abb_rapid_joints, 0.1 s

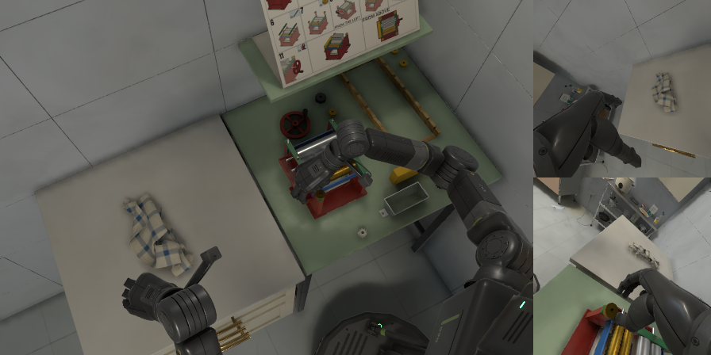R joints 35 50 -19 104 77 -83 -24, 459 -273 148, 0 0 -100, 60 80 0, 32, tips 7 24 124, 24 71 125, 6 71 125, -10 40 66, -22 39 59. L joints 89 22 -47 76 49 -103 36, 597 152 387, 0 0 -100, -100 0 0, 96, tips 15 12 123, 21 -106 124, 4 -106 125, -13 -107 122, -28 -104 102. Torso joints 380. Base. Camera 310 200 1329, 22 -36 -91, -89 -45 -3
T_ROB_R: MoveAbsJ [35.3,49.9,-19.3,103.9,77.1,-83.2,-24.2], vmax, fine, tool0;
T_ROB_R: g_MoveTo 32.0;
T_ROB_R: Set_thumb [7.2,24.0,123.6];
T_ROB_R: Set_index [24.0,71.0,125.3];
T_ROB_R: Set_middle [6.4,70.9,125.2];
T_ROB_R: Set_ring [-9.9,40.4,65.8];
T_ROB_R: Set_little [-21.7,39.2,59.1];
T_ROB_L: MoveAbsJ [89.2,21.7,-47.3,75.9,48.7,-102.6,35.9], vmax, fine, tool0;
T_ROB_L: g_MoveTo 96.0;
T_ROB_L: Set_thumb [15.0,12.0,123.1];
T_ROB_L: Set_index [21.1,-105.7,124.2];
T_ROB_L: Set_middle [4.0,-106.2,125.3];
T_ROB_L: Set_ring [-12.6,-106.9,121.5];
T_ROB_L: Set_little [-28.1,-104.4,102.2];
Set_torso [380.4];
Set_base [0.0,0.0,0.0];

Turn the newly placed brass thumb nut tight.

T_ROB_R: MoveAbsJ [33.3,51.1,-18.3,106.0,77.6,-82.8,-23.3], vmax, fine, tool0;
T_ROB_R: g_MoveTo 42.6;
T_ROB_R: Set_thumb [15.2,13.0,125.6];
T_ROB_R: Set_index [24.0,71.1,125.3];
T_ROB_R: Set_middle [6.4,70.3,125.1];
T_ROB_R: Set_ring [-10.0,40.4,66.0];
T_ROB_R: Set_little [-21.2,39.4,58.7];
Set_base [0.0,-0.1,0.0];
